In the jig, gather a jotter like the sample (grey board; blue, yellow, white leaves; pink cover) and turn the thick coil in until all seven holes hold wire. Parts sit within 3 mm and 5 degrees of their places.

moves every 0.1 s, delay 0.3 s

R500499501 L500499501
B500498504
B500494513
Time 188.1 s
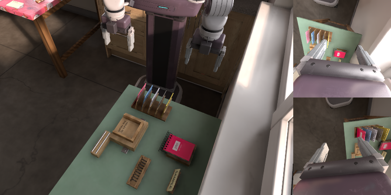C552 R475636421500600501592501461094e472528468 L551634390500600501592500461094e554525436

B500487526
B501481540
R497499503 L497498503 B501475552
B501471561
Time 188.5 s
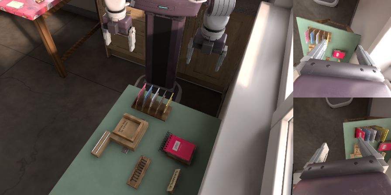C552 R477636420500600501594501466094e471528467 L555635393500600501594500466094e554525438

B502468568
B503465573
B503464576
B502464577
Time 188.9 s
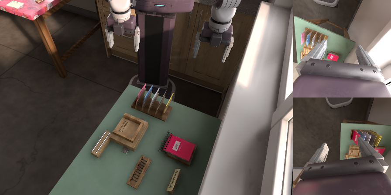C552 R481636418500600501598501482094e469528463 L562634404500600501598500481094e555525449

B502465574
B502467570
B502471561
B501475552
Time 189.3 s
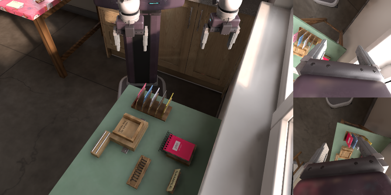C552 R489636416499600501600501504094e467528458 L571634421500600501600500504094e554525463

B501481540
B500487529
B500494514
B501498508
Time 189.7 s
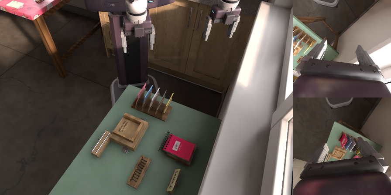C552 R494636416499600501598500520094e466528453 L574634433500600501598500520094e551525473

B503499513
B505498526
B507497539
B510495551
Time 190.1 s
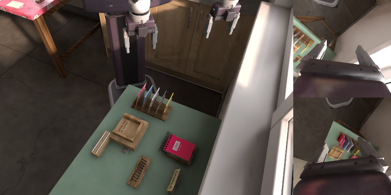C552 R497636416499600501597501524094e467528452 L577634437500600501597500524094e552525475

B512495561
B514495568
B515494574
B515494576
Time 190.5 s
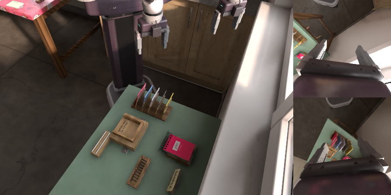C552 R511636416499600501593501538094e476528447 L586634448499600501593500537094e556525482

B515494576
B514494573
B513495568
B512496560
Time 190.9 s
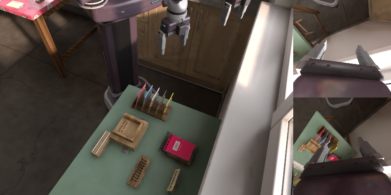C552 R532636419499600500582501557094e491528442 L599634467499600501582500557094e561525494

B510496551
B508496540
B505497526
B503499513
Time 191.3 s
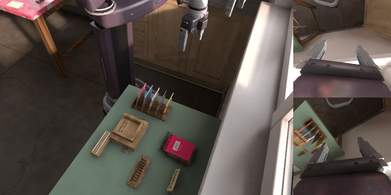C552 R550636426499600500569501573094e504528440 L606634486499600500569500572094e563525504

hold
hold
R482507477499519502460 B500500500
R465514454499537505460
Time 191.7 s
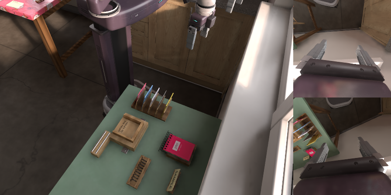C552 R553636427499600500566501575094e507528440 L606634489499600500567500575094e564525507

R458519445499544506460
R458522446499543506468
R459526449498543506500
R461529451498541506500
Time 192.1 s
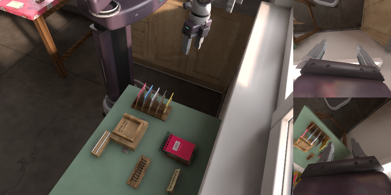C552 R539643409492600501594507533028e506530430 L606634489499600500567500575094e564525507

R463532453498540506500
R467534458498536505500
R474535470498526504500
R481533483498515502500
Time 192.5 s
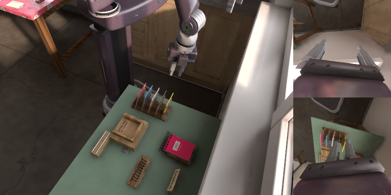C552 R524656389486599507595515474023e504539413 L606634489499600500567500575094e564525507

R490520493498507501500
R496506498
R499500501
hold
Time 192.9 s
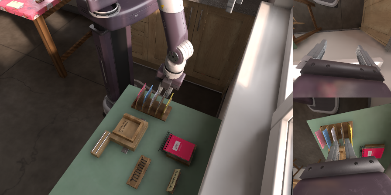C552 R517667382485598509588518456023e503549403 L606634489499600501567500575094e564525507

hold
hold
R499499500
hold
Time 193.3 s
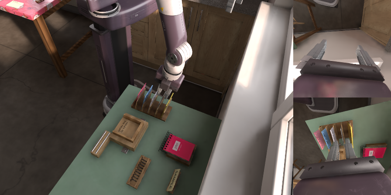C552 R517667382484598508588517455023e503550403 L606634489499600501567500575094e564525507

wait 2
R499506502
R498513503
R498516503501500500500
R499515503
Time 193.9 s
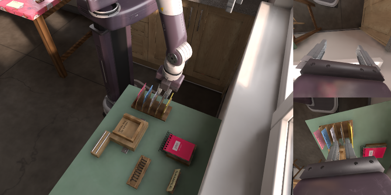C552 R517668382484598508588518455023e504550403 L606634489499600500567500575094e564525507

R499509503
R499503502
hold
hold
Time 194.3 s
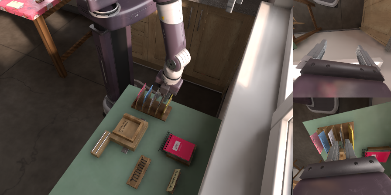C552 R517674383484598509588518456023e505555401 L606634489499600501567500575094e564525507

R499499500500500500478
hold
hold
hold
R498489500499500499500
